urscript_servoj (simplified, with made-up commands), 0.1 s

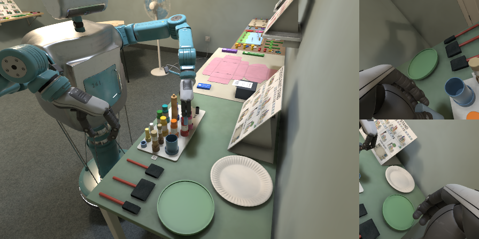R joints 119 77 -85 113 94 -74 16, 488 -332 1073, 0 0 -100, 92 39 0, 36, tips 15 21 124, 22 72 125, 4 72 125. L joints 112 25 -107 90 99 -41 2, 563 21 936, 0 1 -100, -50 87 0, 10, tips 15 -33 124, 22 -57 126, 4 -58 125. Torso joints 237. Base. Camera 854 -592 1419, -37 71 -61, 89 45 -1
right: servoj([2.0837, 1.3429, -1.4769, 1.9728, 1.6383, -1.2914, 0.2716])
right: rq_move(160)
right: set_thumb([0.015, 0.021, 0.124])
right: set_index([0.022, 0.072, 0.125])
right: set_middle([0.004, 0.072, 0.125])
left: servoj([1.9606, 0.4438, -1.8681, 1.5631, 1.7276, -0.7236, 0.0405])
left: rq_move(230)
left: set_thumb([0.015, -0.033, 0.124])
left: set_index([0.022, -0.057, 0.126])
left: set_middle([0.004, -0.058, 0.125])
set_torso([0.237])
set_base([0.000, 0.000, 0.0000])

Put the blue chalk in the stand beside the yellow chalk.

right: servoj([2.0806, 1.3423, -1.4790, 1.9720, 1.6364, -1.2876, 0.2712])
right: rq_move(158)
right: set_index([0.021, 0.072, 0.125])
right: set_middle([0.004, 0.071, 0.125])
left: servoj([2.0547, 0.3779, -1.9333, 1.7002, 1.5917, -0.6733, 0.3740])
left: rq_move(255)
left: set_thumb([0.016, -0.045, 0.120])
left: set_index([0.021, -0.049, 0.123])
left: set_middle([0.004, -0.053, 0.123])
set_torso([0.238])
